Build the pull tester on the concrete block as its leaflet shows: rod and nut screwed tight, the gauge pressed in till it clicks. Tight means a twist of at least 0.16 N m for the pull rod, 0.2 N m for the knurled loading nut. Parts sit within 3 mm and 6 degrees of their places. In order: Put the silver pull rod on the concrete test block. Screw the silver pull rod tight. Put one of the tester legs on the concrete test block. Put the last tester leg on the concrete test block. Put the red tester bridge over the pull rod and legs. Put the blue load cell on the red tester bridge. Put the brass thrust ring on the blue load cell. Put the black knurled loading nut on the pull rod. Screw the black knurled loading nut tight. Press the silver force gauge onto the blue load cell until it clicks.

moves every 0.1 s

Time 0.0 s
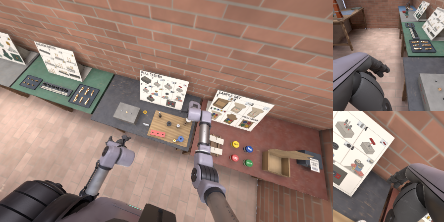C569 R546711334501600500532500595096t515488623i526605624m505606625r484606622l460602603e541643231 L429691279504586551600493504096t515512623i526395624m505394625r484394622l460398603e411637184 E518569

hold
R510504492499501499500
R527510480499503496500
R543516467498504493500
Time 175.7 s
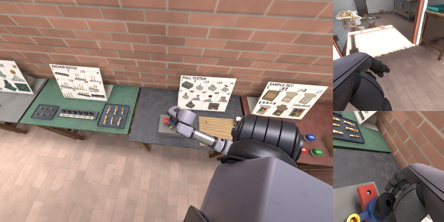C563 R509693334502600500436501577058t515510624i524583625m505583625r486583622l464584609e590647269 L443693173451586515517493598096t515512623i526395624m505394625r484394622l460398603e531640136 E441563

R502499500499438502500
R501499500499439501500
R501499500499441501500
R501500501498443501500
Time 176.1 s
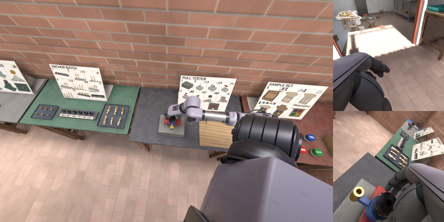C563 R509693334502600501400502502058t515510624i524583625m505583625r486583622l464584609e606628301 L443693173451586515517493598096t515512623i526395624m505394625r484394622l460398603e531639136 E441563

R501500502498443501500
R500499502498441501500
R499498501498439501500t500502500i500499500m500499500r500499500l500499500
R499498501498438500500t500505500i500496500m500496500r500496500l501496500
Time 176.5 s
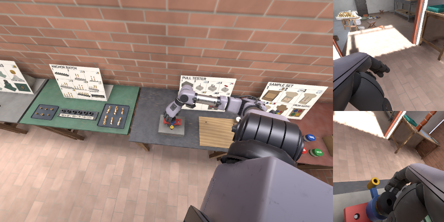C563 R510694335501600501424501435058t515510624i524583625m505583625r486583622l464584609e596625318 L443693174451586515517493598096t515512623i526395624m505394625r484394622l460398603e531640136 E441563

R499499501499439500500t500509500m500498500l501495500
R499499500499446500500t500501500i500499500r500499500l500499500
R498499500499456499500t500502500i500498500m500498500r500498500l500498500
R499499500499473499500t500503500i500495500m500494500r500495500l501496500
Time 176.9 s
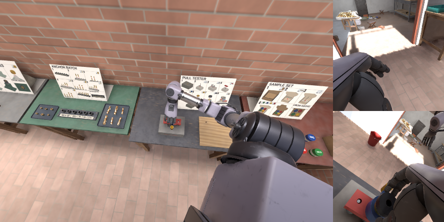C563 R509693335499600500495500400049t515515624i523579625m505580625r486579622l465579609e574639314 L443693173450586515517493598096t515512623i526395624m505394625r484394622l460398603e531640136 E441563

Rm500491500
Rt500504500i500495500m500495500r500494500l501495500
R501500500500500499500t500503500i500495500m500499500r500495500l501495500
Rt500503500m500501500
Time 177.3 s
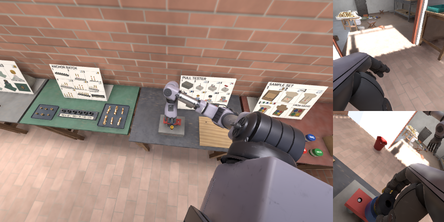C563 R509693335500600499499499400040t515519624i523574626m505575625r487572622l467573609e570640313 L443693173451586515517493598096t515512623i526395624m505394625r484394622l460398603e531640136 E441563

Rt500508499i500496499m500497499r500496500l501496500
Rt502524494i499488497m500492498
Rt503533489i499482495m500489497
R500500500500511500500t503526493i499485497m500491498
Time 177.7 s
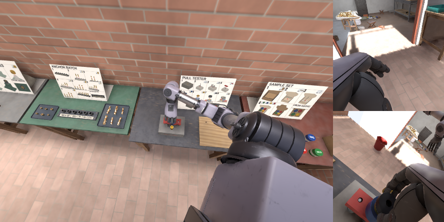C563 R509693335500600499498499400036t515522624i523573625m505575625r487569622l467570609e570640313 L443693173451586515517493598096t515512623i526395624m505394625r484394622l460398603e531640136 E441563

R500500500500526500500t502523494m500490498r500498500l500498500
R501500499501542500500t502520495i499486497
R501501499501554500500
R501501499500560500500t503520495i499487497m500491498
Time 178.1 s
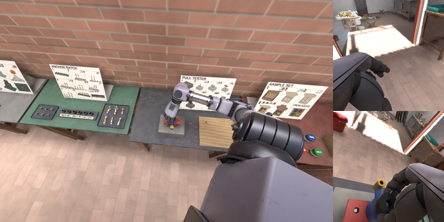C563 R510693335501600500449501414036t514522624i523573625m505575625r487567622l467568609e587631317 L443693173451586515517493598096t515512623i526395624m505394625r484394622l460398603e531640136 E441563

R500501500500561500500
R500501500501560501500t503518496i499488498
R500501499501559501500t502516496i499489498m500492498
R500501499501559501500
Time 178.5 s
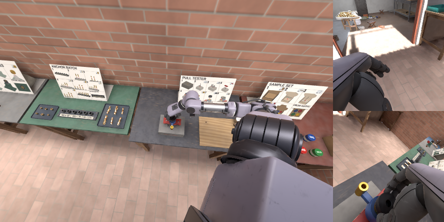C563 R509693334501600498400501492037t515522624i523573625m505574625r487567622l467568609e604623312 L443693173451586515517493598096t515512623i526395624m505394625r484394622l460398603e531640136 E441563

R499501499501558500500t501516497
R499501499502560500500
R499501500502560499500t502517496
R500501500502562499500
